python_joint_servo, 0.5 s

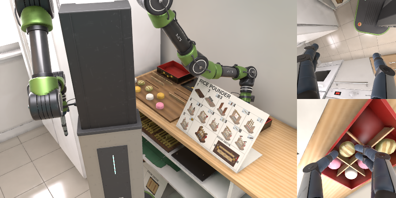R joints 79 27 48 -36 -98 -57, 102 -706 54, -4 2 -100, 94 -34 -5, 40, tips 0 -29 145, 12 27 146, -12 29 147. L joints 3 -49 131 0 -108 0, 145 223 124, 25 1 -97, -97 -5 -25, 126, tips 0 75 145, 12 -74 147, -12 -74 147. Torso joints 837. Base. Camera -1011 -32 987, 82 -12 -56, -16 -99 -2
right.servo_j([1.381, 0.466, 0.837, -0.630, -1.714, -0.999])
right.gripper.move(0.040)
right.move_thumb(0.000, -0.029, 0.145)
right.move_index(0.012, 0.027, 0.146)
right.move_middle(-0.012, 0.029, 0.147)
left.servo_j([0.061, -0.847, 2.279, -0.003, -1.879, -0.008])
left.gripper.move(0.126)
left.move_thumb(0.000, 0.075, 0.145)
left.move_index(0.012, -0.074, 0.147)
left.move_middle(-0.012, -0.074, 0.147)
torso.move(0.837)
base.move(0.000, 0.000, 0.000)

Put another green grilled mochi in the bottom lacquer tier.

right.servo_j([1.381, 0.423, 1.017, -0.639, -1.813, -1.093])
right.gripper.move(0.068)
right.move_thumb(0.000, -0.047, 0.145)
right.move_index(0.012, 0.045, 0.146)
right.move_middle(-0.012, 0.045, 0.147)
